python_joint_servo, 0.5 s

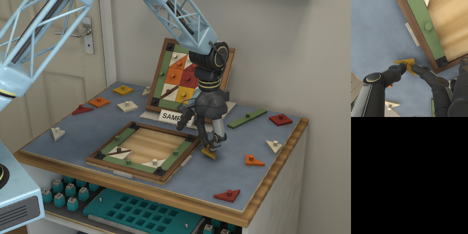R joints 17 37 20 105 -19 40 -72, 713 -24 59, 1 0 -100, 8 100 0, 10, tips 0 -19 176, 30 117 163, 0 14 178, -30 115 165. Torso joints 483. Base. Camera -130 -1101 864, 49 73 -47, 82 -57 -2
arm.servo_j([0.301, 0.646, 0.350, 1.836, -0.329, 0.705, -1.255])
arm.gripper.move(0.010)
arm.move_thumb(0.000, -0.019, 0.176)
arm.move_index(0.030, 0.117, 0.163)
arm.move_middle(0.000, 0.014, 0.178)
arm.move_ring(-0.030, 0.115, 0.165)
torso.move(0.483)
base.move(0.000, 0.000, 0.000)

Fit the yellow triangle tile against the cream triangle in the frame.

arm.servo_j([0.223, 0.517, 0.276, 1.962, -0.223, 0.679, -0.914])
arm.gripper.move(0.000)
arm.move_thumb(0.000, -0.016, 0.175)
arm.move_index(0.030, 0.116, 0.165)
arm.move_middle(0.000, 0.010, 0.176)
arm.move_ring(-0.030, 0.108, 0.170)
